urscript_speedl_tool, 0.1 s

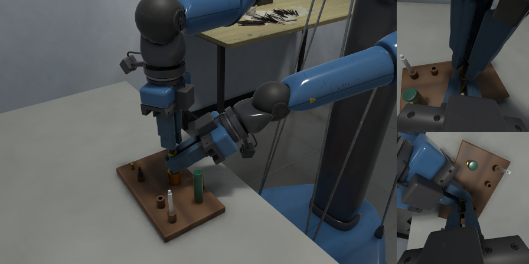R -61 350 521, 0 100 0, -43 0 -90, 12. L -60 404 521, -85 50 -15, -17 0 99, 13. Base. Camera 473, -2 54 84, 100 3 0

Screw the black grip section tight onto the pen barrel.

speedl(in_tool([-0.009, -0.003, 0.000, -0.01, 0.00, 2.02]), a=5) # right
rq_move(255) # right
speedl(in_tool([0.000, 0.000, 0.000, 0.00, 0.00, 0.00]), a=5) # left
rq_move(254) # left
set_base([0.000, 0.000, 0.00])
